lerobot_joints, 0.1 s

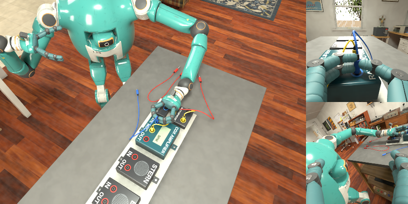R joints 37 41 37 135 129 -86 93, 299 -176 264, 0 99 -13, 92 -6 -40, 126, tips 0 -75 146, 12 74 147, -12 74 147. L joints 77 75 -75 90 -125 -26 -65, 663 193 86, 68 -74 -3, -74 -67 -4, 3, tips 0 11 129, 12 -8 130, -12 -10 131. Torso joints 408. Base. Camera 1109 76 849, -58 13 -81, 20 98 1
{"right_j1.pos": 36.6, "right_j2.pos": 40.5, "right_j3.pos": 37.3, "right_j4.pos": 135.2, "right_j5.pos": 129.1, "right_j6.pos": -86.3, "right_j7.pos": 93.0, "right_grip.pos": 100, "right_thumb_x.pos": 0.0, "right_thumb_y.pos": -74.9, "right_thumb_z.pos": 145.6, "right_index_x.pos": 11.5, "right_index_y.pos": 73.6, "right_index_z.pos": 146.7, "right_middle_x.pos": -11.5, "right_middle_y.pos": 73.6, "right_middle_z.pos": 146.7, "left_j1.pos": 76.9, "left_j2.pos": 74.7, "left_j3.pos": -75.2, "left_j4.pos": 90.1, "left_j5.pos": -125.3, "left_j6.pos": -26.2, "left_j7.pos": -65.4, "left_grip.pos": 2, "left_thumb_x.pos": 0.0, "left_thumb_y.pos": 11.1, "left_thumb_z.pos": 129.3, "left_index_x.pos": 11.5, "left_index_y.pos": -7.6, "left_index_z.pos": 130.5, "left_middle_x.pos": -11.5, "left_middle_y.pos": -9.8, "left_middle_z.pos": 130.8, "t1.pos": 407.9, "forward.pos": 0.0, "left.pos": 0.0, "turn_left.pos": 0.0}

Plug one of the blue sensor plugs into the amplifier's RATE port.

{"right_j1.pos": 36.9, "right_j2.pos": 40.7, "right_j3.pos": 37.1, "right_j4.pos": 135.0, "right_j5.pos": 129.0, "right_j6.pos": -86.2, "right_j7.pos": 93.1, "right_grip.pos": 100, "right_thumb_x.pos": 0.0, "right_thumb_y.pos": -74.9, "right_thumb_z.pos": 145.6, "right_index_x.pos": 11.5, "right_index_y.pos": 73.6, "right_index_z.pos": 146.8, "right_middle_x.pos": -11.5, "right_middle_y.pos": 73.6, "right_middle_z.pos": 146.8, "left_j1.pos": 76.1, "left_j2.pos": 73.7, "left_j3.pos": -75.6, "left_j4.pos": 88.9, "left_j5.pos": -125.6, "left_j6.pos": -26.7, "left_j7.pos": -65.7, "left_grip.pos": 0, "left_thumb_x.pos": 0.0, "left_thumb_y.pos": -11.3, "left_thumb_z.pos": 110.5, "left_index_x.pos": 11.5, "left_index_y.pos": 11.5, "left_index_z.pos": 116.8, "left_middle_x.pos": -11.5, "left_middle_y.pos": 11.0, "left_middle_z.pos": 117.3, "t1.pos": 407.2, "forward.pos": 0.1, "left.pos": -0.1, "turn_left.pos": 0.0}
